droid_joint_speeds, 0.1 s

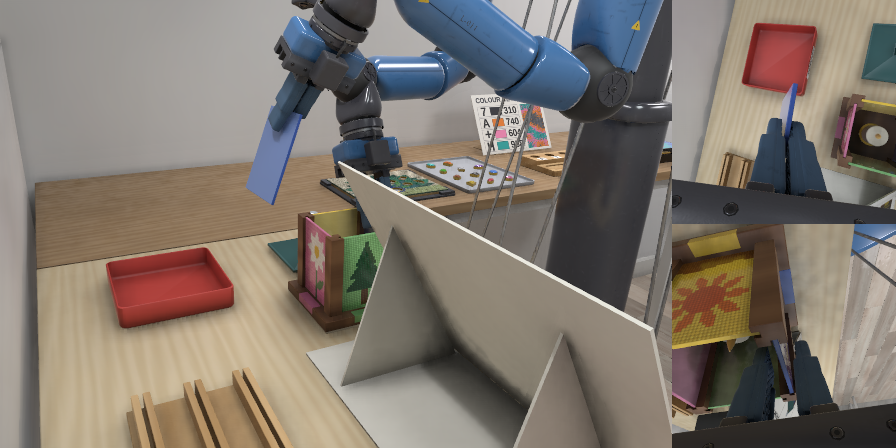R joints -31 -2 96 24 -84 -69, 356 56 134, -7 43 -90, -99 -17 0, 22. L joints -6 3 119 17 -94 109, 514 106 302, 41 -33 -85, -91 -20 -36, 7. Torso joints 833. Base. Camera 668 826 442, -28 -89 -36, -96 29 3

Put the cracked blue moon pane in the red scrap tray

[-0.02, 0.02, -0.11, 0.00, 0.09, -0.02, 0.77, 0.00, 0.00, 0.00, 0.00, 0.00, 0.00, 0.99, 0.000, 0.000, 0.000, 0.00]
